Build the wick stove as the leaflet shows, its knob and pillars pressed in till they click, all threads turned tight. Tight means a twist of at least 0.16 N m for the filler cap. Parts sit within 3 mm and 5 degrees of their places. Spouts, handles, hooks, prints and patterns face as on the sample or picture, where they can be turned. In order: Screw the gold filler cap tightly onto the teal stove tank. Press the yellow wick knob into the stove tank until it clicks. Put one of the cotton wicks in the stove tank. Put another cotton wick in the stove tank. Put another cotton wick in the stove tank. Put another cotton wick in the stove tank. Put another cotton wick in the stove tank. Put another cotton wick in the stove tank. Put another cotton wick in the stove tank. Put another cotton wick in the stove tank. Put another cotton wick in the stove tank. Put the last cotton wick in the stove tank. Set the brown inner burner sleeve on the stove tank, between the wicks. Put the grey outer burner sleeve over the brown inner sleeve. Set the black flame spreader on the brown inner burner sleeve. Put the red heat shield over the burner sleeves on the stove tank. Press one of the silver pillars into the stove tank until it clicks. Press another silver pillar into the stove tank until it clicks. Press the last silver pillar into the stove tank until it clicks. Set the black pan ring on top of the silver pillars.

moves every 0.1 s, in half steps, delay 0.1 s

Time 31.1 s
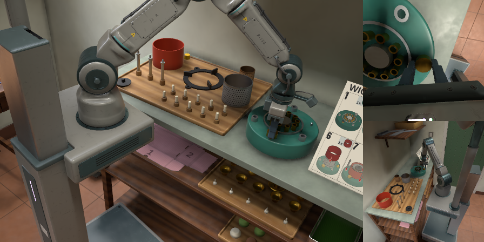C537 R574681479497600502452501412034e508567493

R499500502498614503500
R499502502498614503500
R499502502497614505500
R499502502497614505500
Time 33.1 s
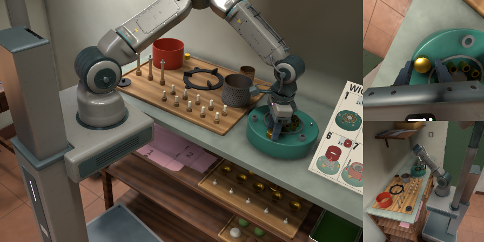C537 R575682479498600502498498600047e510579518

R500500500500458500500
R500500500501428498500
R500500500501404498500
R499500497501392498500
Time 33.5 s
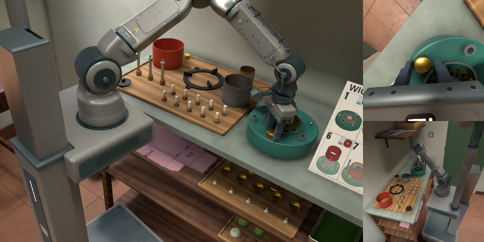C537 R575682479497600502470498595047e510578516

R500500500502386497500
R500498500504386498500
R500498500503386499500
R500498500501386498500
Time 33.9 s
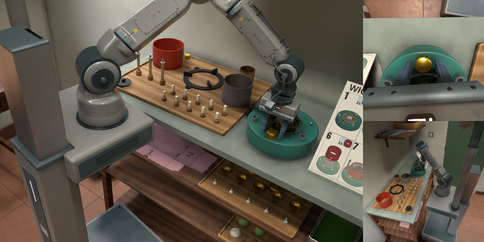C537 R574682479497600502411497545047e509573508

R500500500502386497500
R500498500504386498500
R500500500503386499500
R500500500501386498500
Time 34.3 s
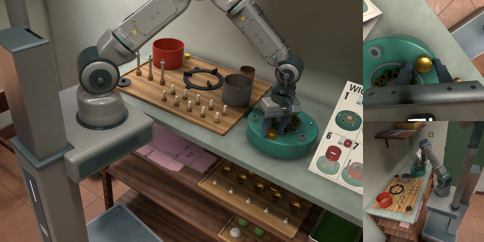C537 R574682479497600502406498465047e508569500

R500500500502386497500
R498498499502386497500
R500498500501386498500
R500500500501386498500
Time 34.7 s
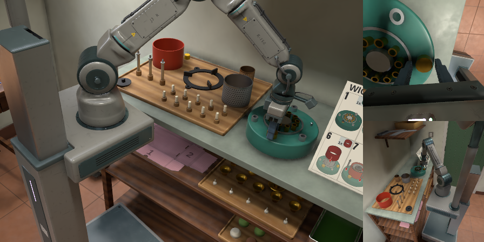C537 R574682479498600502462501407047e508567492

R500500500501386498500
R499500497501386498500
R500498500501386498500
R500498500501386498500
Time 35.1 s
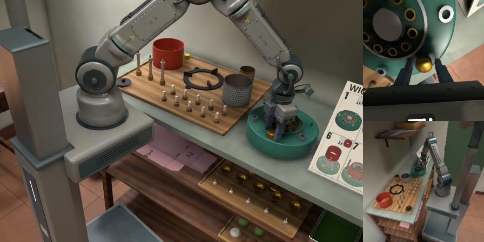C537 R574682479497600502542503409047e507566484

R500500500501386498500
R500500500501386498500
R500500500503386499500
R500500500500386500500
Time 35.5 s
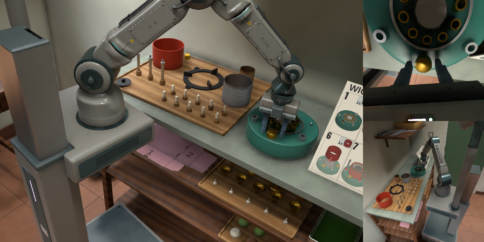C537 R574682479498600502595503470047e507566476

R500500500501386498500
R499500502501386498500
R498500499503386499500
R500502500500386500500
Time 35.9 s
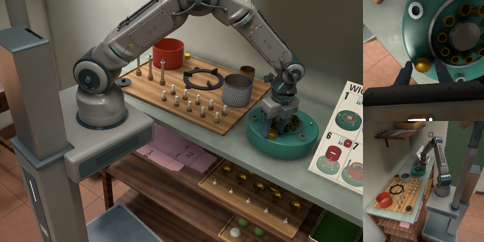C537 R574682479497600502587501550047e506567468

R500502500501386498500
R500500500501396498500
R498500499502414501500
R500500500500440500500
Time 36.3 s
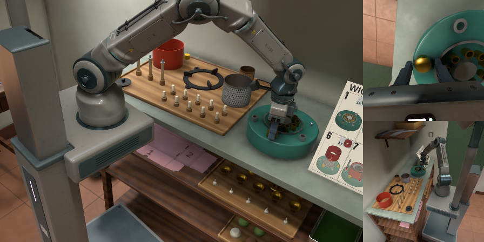C537 R574682479497600502524499597047e506569460

R502500501500472500500
hold
hold
hold
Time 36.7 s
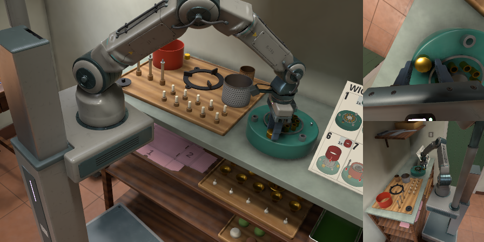C537 R574682479497600502498498600047e507570458

R498500499500500500460
R498500499500500500460
R500500500500500500461
hold
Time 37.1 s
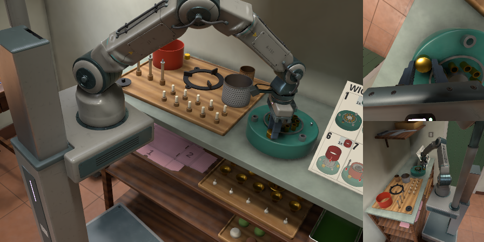C537 R574682479497600502498498600034e507570458

R499500502500516500500
R499500502500542500500
R499500502500570500500
R499500502500594500500
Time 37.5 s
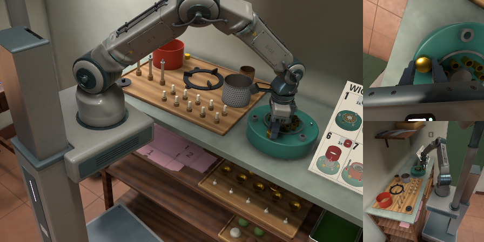C537 R574682479497600502517499598034e506570459

R499500502499608502500
R499500502499612502500
R499500502499614502500
R499500502498614503500
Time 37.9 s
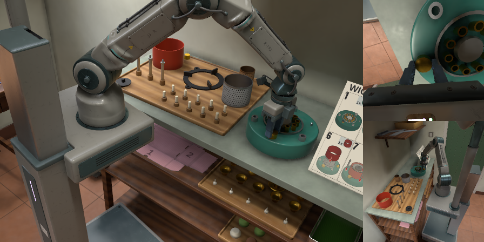C537 R574682479498600502581500559034e506567466

R501500503498614503500
R501500503498614503500
R501500503498614503500
R501500503498612503500
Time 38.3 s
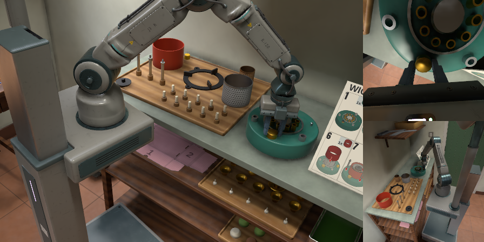C537 R574682479498600502598502480034e507566474

R501500503500612504500
R501500503501614503500
R501500503501614503500
R501500503501614503500
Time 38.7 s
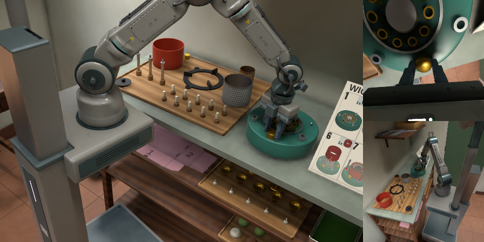C537 R574682479498600502552502415034e507566482

R501500503501614503500
R501500503501614503500
R502500501500612504500
R502500501498612503500
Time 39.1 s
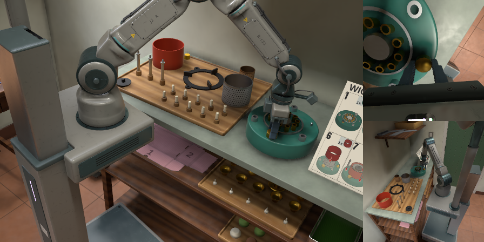C537 R574682479498600502473501404034e508566490

R502500501499614502500
R502500501496614502500
R502500501496614502500
R502500501498614503500
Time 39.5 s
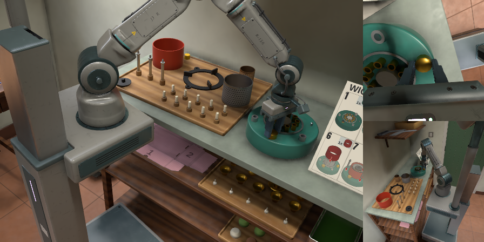C537 R574682479498600502411499454034e508568497

R502500501498614503500
R502502501497614505500
R499502502497614505500
R499502502498612503500e506526544
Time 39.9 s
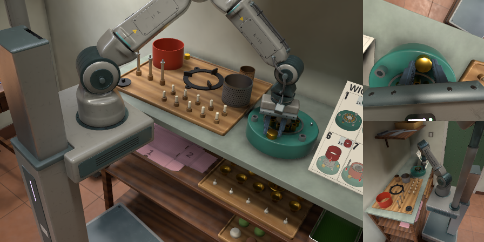C537 R574682478498600502406497534034e509571506

R499502502500612504500
R499502502500614504500
R499502502500604504500
R499502502500586504500
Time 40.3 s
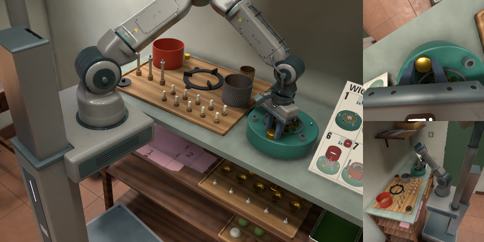C537 R575682478498600502460498591034e510576514

R499502502500560504500
R499502502499530502500
hold
hold
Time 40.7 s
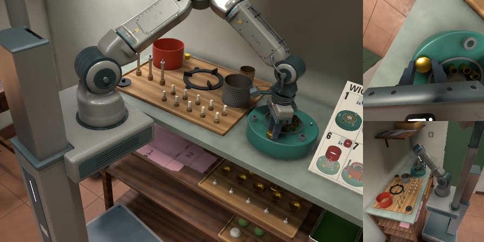C537 R575682478497600502493498600034e510579518

R499500502500500500513
hold
R500500500
R500496500
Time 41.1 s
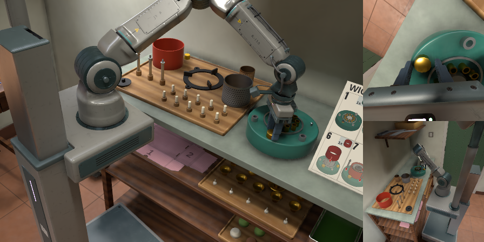C537 R575682479498600502493498600047e510579518

R498482499
R497468501500498500500
R484468511500486500500
R466476526500472500500
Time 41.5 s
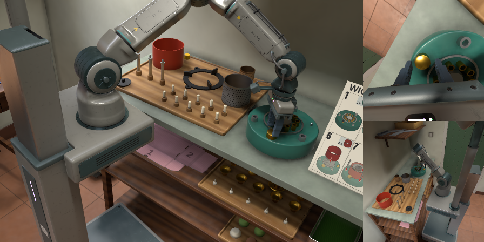C537 R574677479498600502492498600047e509578518

R439488547500454500500
R417496567500438500500
R405502580500428500500
R402506588500424500497
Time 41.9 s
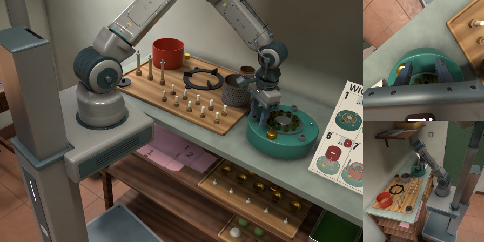C537 R561675490497600501457498590047e498568521

R407508596500422500500
R416508604500422500500
R427508610500422500500
R433508614500422500500
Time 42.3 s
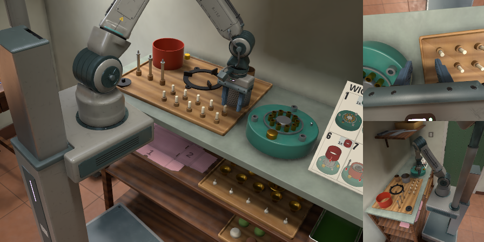C537 R542677510498600499415499553044e482557524

R442508619501422498500
R451506624501422498500
R458506627500422500500
R466506629500422500500
